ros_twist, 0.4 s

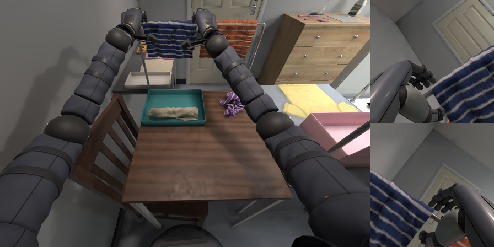R 844 -103 1157, 87 12 -49, 48 7 87, 50, tips 15 14 124, 21 79 126, 4 79 125, -13 80 122, -28 82 109. L 859 119 1159, 83 -14 -54, -54 9 -84, 49, tips 15 -15 124, 21 -79 125, 4 -79 125, -13 -80 122, -28 -81 110. Base. Head -4 48. Camera 129 -6 1347, 67 -5 -74, -7 -100 0

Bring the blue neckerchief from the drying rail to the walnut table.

right_twist: {linear: {x: 0.016, y: 0.004, z: 0.002}, angular: {x: 0.00, y: 0.00, z: 0.00}}
right_gripper: {position: 0.051}
right_thumb: {thumb_x: 0.000, thumb_y: 0.000, thumb_z: 0.000}
right_index: {index_x: 0.000, index_y: 0.000, index_z: 0.000}
right_middle: {middle_x: 0.000, middle_y: 0.000, middle_z: 0.000}
right_ring: {ring_x: 0.000, ring_y: 0.000, ring_z: 0.000}
right_little: {little_x: 0.000, little_y: 0.000, little_z: 0.000}
left_twist: {linear: {x: 0.017, y: -0.007, z: 0.001}, angular: {x: 0.00, y: 0.00, z: 0.00}}
left_gripper: {position: 0.049}
left_thumb: {thumb_x: 0.000, thumb_y: 0.000, thumb_z: 0.000}
left_index: {index_x: 0.000, index_y: 0.000, index_z: 0.000}
left_middle: {middle_x: 0.000, middle_y: 0.000, middle_z: 0.000}
left_ring: {ring_x: 0.000, ring_y: 0.000, ring_z: 0.000}
left_little: {little_x: 0.000, little_y: 0.000, little_z: 0.000}
cmd_vel: {linear: {x: 0.000, y: 0.000}, angular: {z: 0.000}}
head: {pan: 0.00, tilt: 0.00}
